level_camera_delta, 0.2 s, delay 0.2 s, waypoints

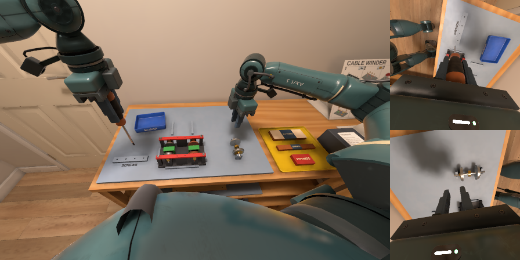R 163 356 378, 0 100 0, 17 0 -99, 25. L -212 226 271, 0 100 0, -10 1 99, 29. Base. Head -18 47. Camera 498, 0 73 68, 100 0 0

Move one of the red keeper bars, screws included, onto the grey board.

R400513486500503500500 L426495501500496500471 B499500500 E501500
